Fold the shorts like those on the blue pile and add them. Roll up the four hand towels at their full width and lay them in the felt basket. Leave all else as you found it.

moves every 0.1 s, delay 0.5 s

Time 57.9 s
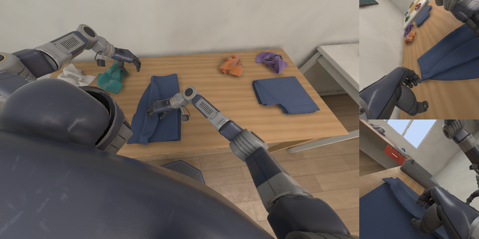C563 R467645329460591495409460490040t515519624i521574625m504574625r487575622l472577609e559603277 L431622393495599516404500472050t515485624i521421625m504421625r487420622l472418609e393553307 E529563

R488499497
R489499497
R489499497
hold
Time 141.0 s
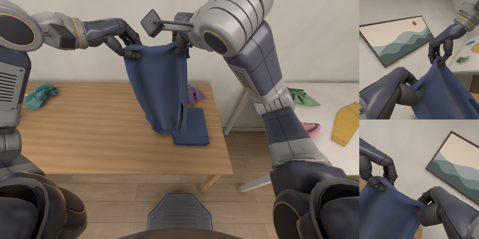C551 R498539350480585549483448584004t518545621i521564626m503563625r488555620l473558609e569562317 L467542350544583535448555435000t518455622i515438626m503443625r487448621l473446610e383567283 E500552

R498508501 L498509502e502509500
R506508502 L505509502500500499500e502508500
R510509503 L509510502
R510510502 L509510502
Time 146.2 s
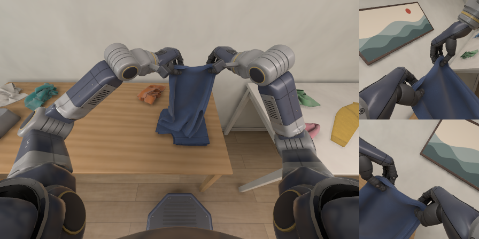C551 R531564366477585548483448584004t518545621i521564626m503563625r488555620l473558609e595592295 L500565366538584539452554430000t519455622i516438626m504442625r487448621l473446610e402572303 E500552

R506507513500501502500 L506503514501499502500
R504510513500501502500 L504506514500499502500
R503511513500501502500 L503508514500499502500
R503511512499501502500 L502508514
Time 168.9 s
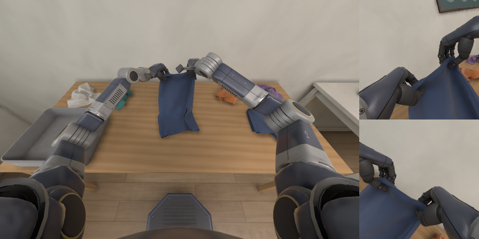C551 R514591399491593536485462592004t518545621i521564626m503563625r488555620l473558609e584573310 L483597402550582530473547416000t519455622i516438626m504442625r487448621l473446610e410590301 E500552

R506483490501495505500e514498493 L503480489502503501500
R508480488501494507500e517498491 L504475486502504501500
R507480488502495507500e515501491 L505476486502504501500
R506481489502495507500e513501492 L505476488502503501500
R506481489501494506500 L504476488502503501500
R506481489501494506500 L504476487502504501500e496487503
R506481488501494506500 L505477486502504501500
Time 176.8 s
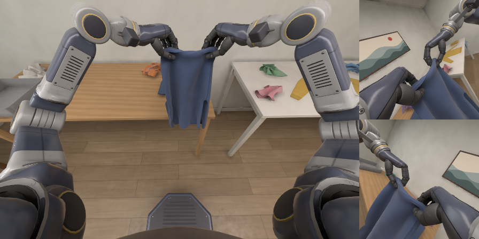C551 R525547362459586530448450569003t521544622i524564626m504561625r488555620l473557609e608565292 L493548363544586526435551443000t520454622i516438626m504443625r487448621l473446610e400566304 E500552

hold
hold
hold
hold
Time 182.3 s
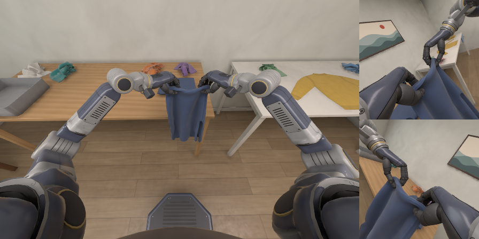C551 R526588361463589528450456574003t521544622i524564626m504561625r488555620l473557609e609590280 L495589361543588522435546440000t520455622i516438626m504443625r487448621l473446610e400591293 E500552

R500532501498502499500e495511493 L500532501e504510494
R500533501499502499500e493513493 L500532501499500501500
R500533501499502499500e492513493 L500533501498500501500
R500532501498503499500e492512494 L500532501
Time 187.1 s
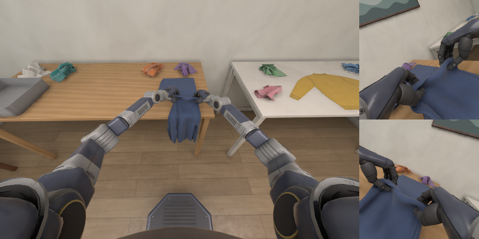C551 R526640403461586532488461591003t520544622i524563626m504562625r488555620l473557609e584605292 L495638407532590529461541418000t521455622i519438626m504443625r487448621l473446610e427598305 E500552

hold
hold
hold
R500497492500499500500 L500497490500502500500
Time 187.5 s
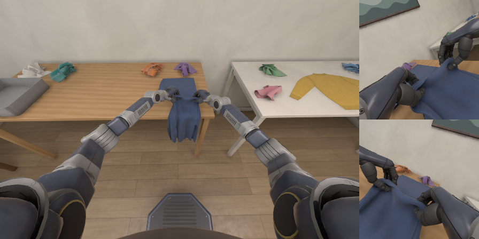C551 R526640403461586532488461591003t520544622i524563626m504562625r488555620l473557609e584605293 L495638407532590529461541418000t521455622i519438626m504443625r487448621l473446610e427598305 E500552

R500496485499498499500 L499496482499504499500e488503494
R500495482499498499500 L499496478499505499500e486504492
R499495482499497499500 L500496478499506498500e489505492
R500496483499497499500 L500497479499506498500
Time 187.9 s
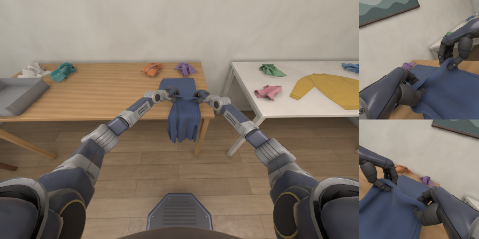C551 R526640403461586532488461591003t520544622i524563626m504562625r488555620l473557609e584605293 L495638407532590529461541418000t521455622i519438626m504443625r487448621l473446610e427598305 E500552

R500496484499498500500 L500496480499505498500
R500496484499498500500 L500496479498505499500
R500495483499497499500 L500496479499506499500
R500493483500497497500e508499494 L499496481500506498500
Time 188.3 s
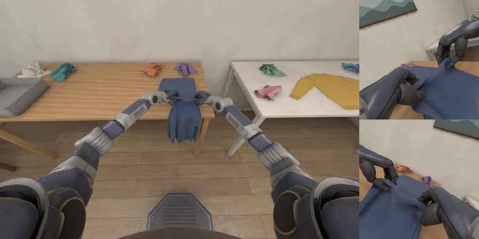C551 R527638397461587530485462591003t520544622i524563626m504562625r488555620l473557609e587606289 L495637400535590526456541420000t521455622i519438626m504443625r487448621l473446610e422599302 E500552

R499492484501497495500 L499496482500506498500
R498491484502497495500 L499496482500507499500t499472484
R497491483502497495500 L499496482500507499500
R498491483502497495500 L499496482500507499500
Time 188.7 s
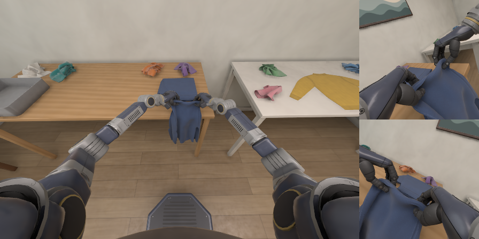C551 R527637391461588527481463591003t520544622i524563626m504562625r488555620l473557609e589608285 L495636391539590522451540423000t521455622i519438626m504443625r487448621l473446610e417602298 E500552

R498491484502497495500 L499496482500507499500
R498491484502497495500 L499496483500507499500e495502494
R498491484502497495500 L499496483500507499500e495502494
R498493483501497495500 L498499483499506498500e497503494
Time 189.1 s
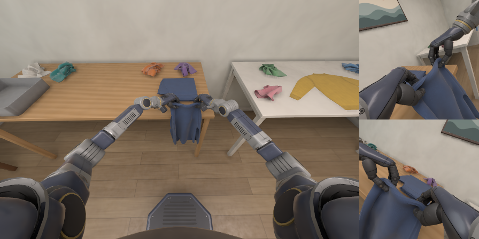C551 R526634384466590528475463589003t520544622i524563626m504561625r488555620l473557609e592609281 L495635384543589518444542428000t521455622i519438626m504443625r487448621l473446610e414605293 E500552

R497496483501497494500 L499502483498505498500
R498497483501497494500 L499503484498505498500
R498497483501497495500 L499503485498505498500
R497497483502497495500e505499496 L499503485498505498500
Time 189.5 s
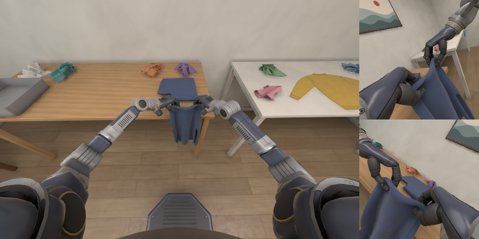C551 R526630377472591529468462587003t520544622i524563626m504561625r488555620l473557609e594610278 L495634376546588514438543434000t522455622i519438626m504443625r487448621l473446610e412607290 E500552

R497497484501497495500e505498497 L499502486498504499500
R499498490 L499501490499503499500
R500499496500499499500
hold
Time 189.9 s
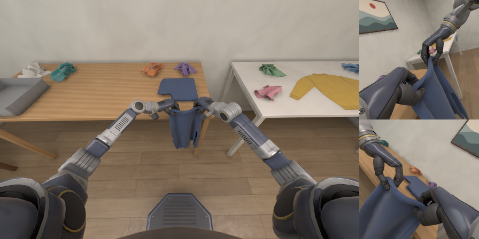C551 R525629371478593529462464585003t520544622i524563626m504561625r488555620l473557609e595610275 L494635370548587509434543438000t522455622i519438626m504443625r487448621l473446610e410609286 E500552

hold
hold
hold
hold
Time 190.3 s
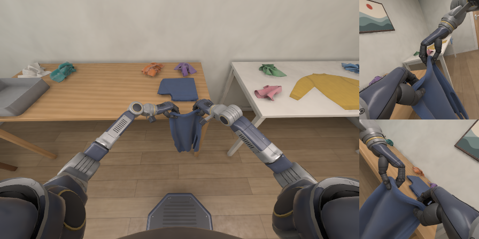C551 R525629365482594530457465583003t521544622i524563626m504561625r488555620l473557609e597610273 L494636365551586504431543442000t522455622i519438626m504443625r487448621l473446610e410611283 E500552

hold
hold
hold
L500499499
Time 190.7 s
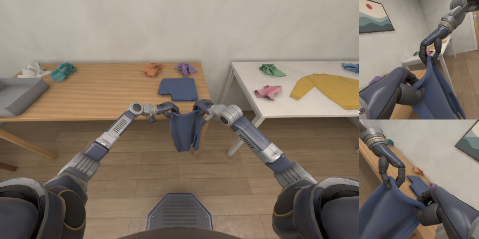C551 R525629365483594530456465583003t521544622i524563626m504561625r488555620l473557609e597610273 L494636365551586504431543441000t522455622i519438626m504443625r487448621l473446610e410611283 E500552

hold
hold
hold
hold
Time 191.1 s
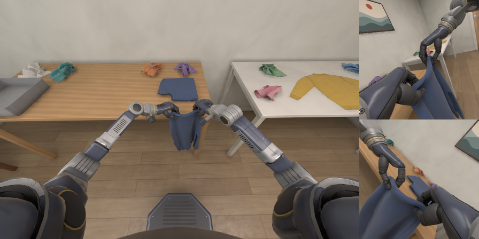C551 R525629365482594530456465583003t521544622i524563626m504561625r488555620l473557609e597610273 L494636365551586504431543441000t522455622i519438626m504443625r487448621l473446610e410611283 E500552

hold
R498500499500502500500 L499502504
R497501500500504501500 L499504509500501500500
R497502501500505502500 L499504510500502500500
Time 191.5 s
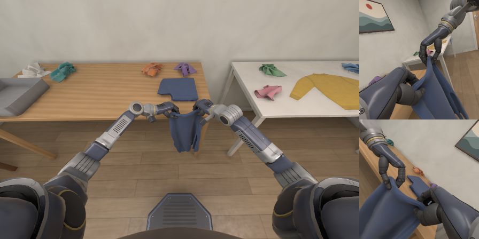C551 R525629365482594530456465583003t521544622i524563626m504561625r488555620l473557609e597610273 L494636365551586504431543441000t522455622i519438626m504443625r487448621l473446610e410611283 E500552

R497503501500505502500 L500505510501502499500
R497502501500505501500 L499505510501502499500
R497502501500505501500 L499505510
R497502501500505501500 L499504510500501499500
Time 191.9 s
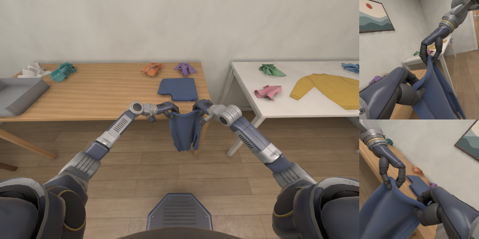C551 R524629365483594530458465584003t521544622i524563626m504561625r488555620l473557609e596611273 L494637367551586504431543442000t522455622i519438626m504443625r487448621l473446610e411611284 E500552

R497502501500505502500 L499505510500502499500
R497502501500505502500 L499505510
R497502501500505502500 L500504510501501500500
R497501502500504502500 L500504510501501499500
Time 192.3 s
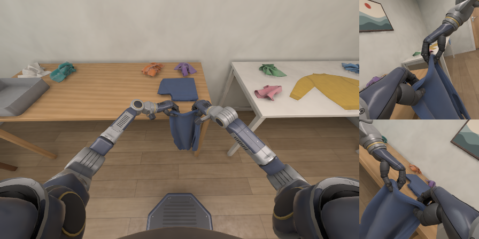C551 R523630366483593531466465587003t520544622i524563626m504561625r488555620l473557609e592614272 L494639371552585502430544444000t522455622i519438626m504443625r487448621l473446610e414610288 E500552

R498501503499503502500 L500503510500500498500
R498501504499503502500 L500503510499499498500
R497501505499502502500 L501503510499499499500
R497501504499502502500 L501502510500499499500
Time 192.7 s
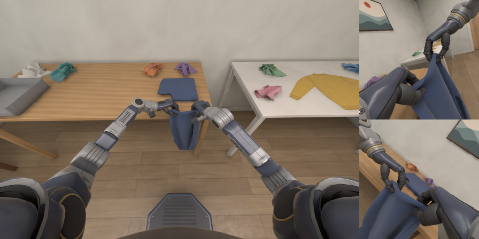C551 R522632367483593532473464589003t520544622i524563626m504561625r488555620l473557609e589617272 L493642376553585501429545445000t522455622i519438626m504443625r487448621l473446610e418609292 E500552

R498501504500503502500 L500502510500499498500
R498501504500503503500 L500502510
R497500504499502503500 L501502510500499499500
R497501504499502502500 L501502510499498499500
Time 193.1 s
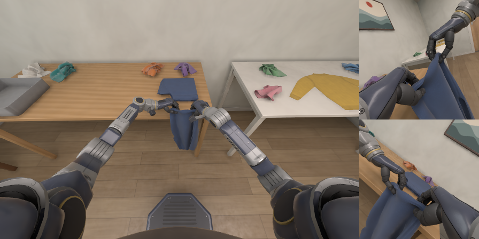C551 R521633369482593532479465591003t520544622i524563626m504561625r488555620l473557609e586618272 L494644381555584501430546445000t522455622i519438626m504443625r487448621l473446610e422607296 E500552

R498501504499502502500 L500502510499498498500
R499503503500502503500 L501501510500497499500
R501505503500501504500 L503500509501495501500
R501505502500500504500 L504498509502494502500
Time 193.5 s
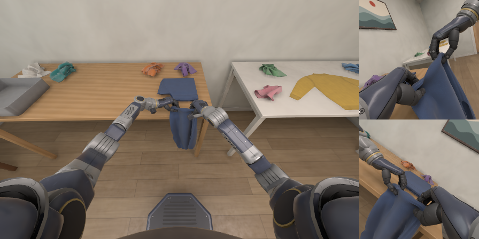C551 R519634372479593531484465592003t520544622i524563626m504561625r488555620l473557609e584619274 L494645386557582501432548444000t522455622i519438626m504444625r487448621l473446610e426605300 E500552

R501505502500500504500 L503498509501493501500
R502506504500500503500 L503497510501494502500e502496504
R503507507501500503500 L503496510501494503500e502495506
R503507508501500503500 L503495510501494503500e503495506
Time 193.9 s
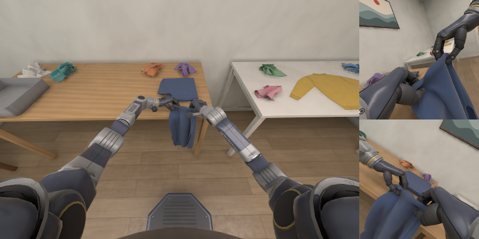C551 R518636374477592531487466593003t520544622i524563626m504561625r488555620l473557609e583619275 L495646391558581502435548441000t522455622i519438626m504444625r487448621l473446610e431602303 E500552

R503506506500500502500 L502495509501495502500
R502503503500500501500 L501496505501497501500
hold
hold
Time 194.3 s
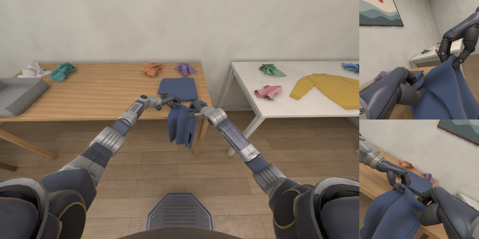C551 R519638376472591531489465593003t520544622i524564626m504561625r488555620l473557609e583619274 L496645396555583509439547436000t522455622i519438626m504443625r487448621l473446610e432601304 E500552

hold
R500499499
hold
hold
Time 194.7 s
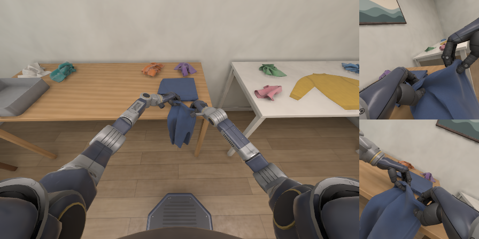C551 R520641379469590531490465593003t520544622i524564626m504561625r488555620l473557609e583619275 L497645400552584512442546433000t522455622i519438626m504443625r487448621l473446610e432600305 E500552

hold
hold
hold
hold
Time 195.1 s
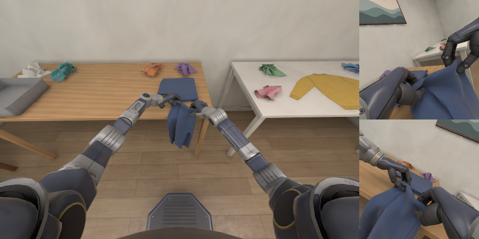C551 R520641379469590531490465593003t520544622i524564626m504561625r488555620l473557609e583619275 L497645400552584512442546433000t522455622i519438626m504443625r487448621l473446610e433600305 E500552

hold
hold
hold
hold
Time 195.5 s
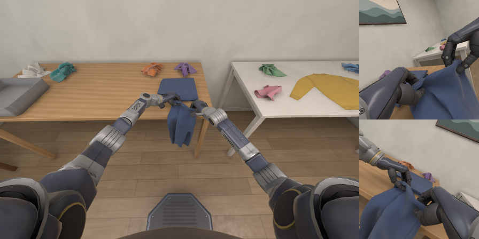C551 R520641379469590531490465593003t520544622i524564626m504561625r488555620l473557609e583619275 L497645400552584512442546433000t522455622i519438626m504443625r487448621l473446610e433600305 E500552

hold
hold
hold
hold
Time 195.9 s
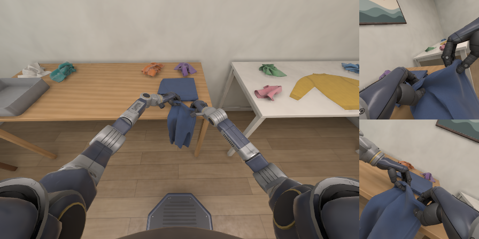C551 R520641379469590531490465593003t520544622i524564626m504561625r488555620l473557609e583619275 L497645400552584512442546433000t522455622i519438626m504443625r487448621l473446610e433600305 E500552

hold
hold
hold
hold
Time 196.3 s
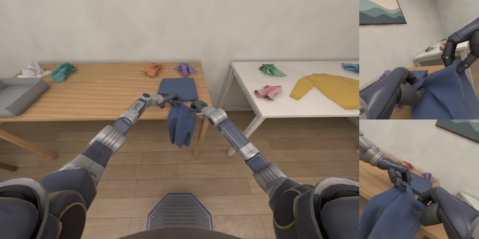C551 R520641379469590531490465593003t520544622i524564626m504561625r488555620l473557609e583619275 L497645400552584512442546433000t522455622i519438626m504443625r487448621l473446610e433600305 E500552

hold
hold
hold
hold
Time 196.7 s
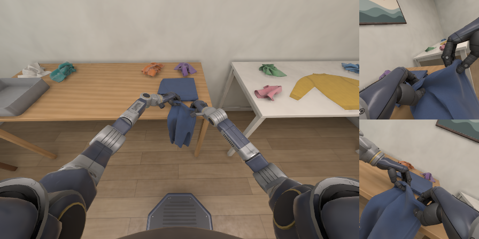C551 R520641379469590531490465593003t520544622i524564626m504561625r488555620l473557609e583619275 L497645400552584512442546433000t522455622i519438626m504443625r487448621l473446610e433600305 E500552

hold
hold
hold
hold
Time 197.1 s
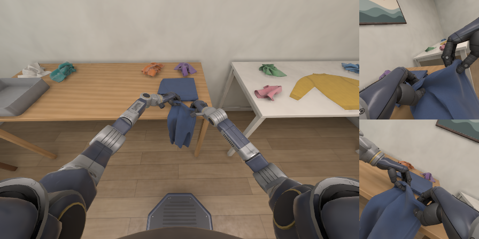C551 R520641379469590531490465593003t520544622i524564626m504561625r488555620l473557609e583619275 L497645400552584512442546433000t522455622i519438626m504443625r487448621l473446610e433600305 E500552

hold
hold
hold
hold
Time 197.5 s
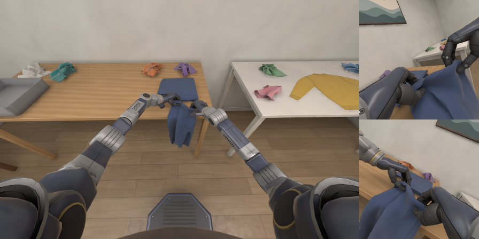C551 R520641379469590531490465593003t520544622i524564626m504561625r488555620l473557609e583619275 L497645400552584512442546433000t522455622i519438626m504443625r487448621l473446610e433600305 E500552

hold
hold
hold
R504499502 L502499499500498501500
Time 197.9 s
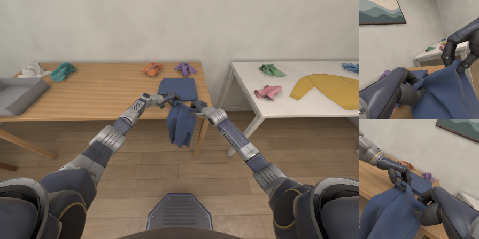C551 R520641379469590531490465593003t520544622i524564626m504561625r488555620l473557609e583619275 L497645400552584512442546433000t522455622i519438626m504443625r487448621l473446610e433600305 E500552

R508500506500499501500 L504499499500497501500
R511500507e511490507 L504499498500497501500
R511500507500499501500e511490506 L504499498500497501500
R511500507500499501500 L504498498500496502500
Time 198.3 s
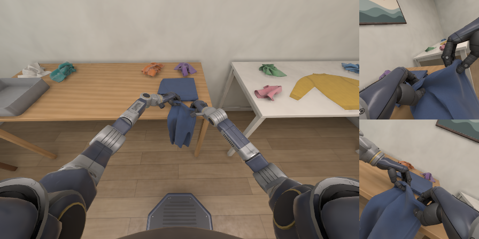C551 R520641379469590531490465593003t520544622i524564626m504561625r488555620l473557609e583619275 L497645400552584512442546433000t522455622i519438626m504443625r487448621l473446610e433600305 E500552

R511500507500499501500 L504498498500496502500
R510500506500499501500 L504499497500497501500
R510499507 L505499497500497501500
R509500508500499501500 L505498498500497501500
